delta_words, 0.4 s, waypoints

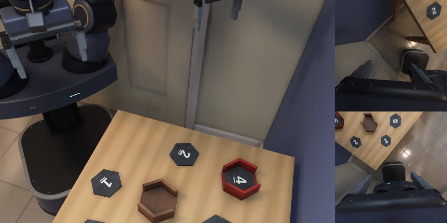R -219 410 480, 0 100 0, -89 0 -45, 110. L 143 487 758, 0 100 0, -89 0 -45, 110. Camera 714, 1 76 65, 100 -2 0

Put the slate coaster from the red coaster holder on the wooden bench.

R away 1 L right 3 down 4 near 18 tipnear 1 cw 2 close 29
